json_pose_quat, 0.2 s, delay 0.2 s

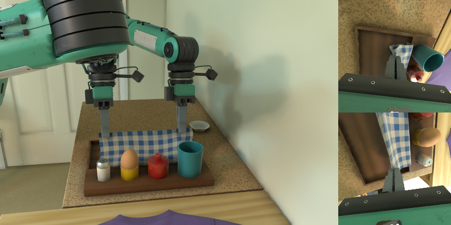R 432 -104 89, 1 -26 -97, 1 -97 26, 2. L 636 -100 88, 0 -24 -97, 1 -97 24, 2. Base. Camera 456 -858 462, 17 90 -39, 98 -17 3
{"right": {"position": [0.432, -0.104, 0.089], "rotation": [0.129, 0.992, 0.004, 0.005], "gripper": 0.002}, "left": {"position": [0.636, -0.100, 0.088], "rotation": [0.123, 0.992, 0.005, -0.002], "gripper": 0.002}, "base": [0.000, 0.000, 0.000]}

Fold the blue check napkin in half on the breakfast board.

{"right": {"position": [0.432, -0.068, 0.055], "rotation": [0.206, 0.979, 0.004, 0.004], "gripper": 0.005}, "left": {"position": [0.636, -0.062, 0.053], "rotation": [0.202, 0.979, 0.005, -0.005], "gripper": 0.005}, "base": [0.000, 0.000, 0.001]}
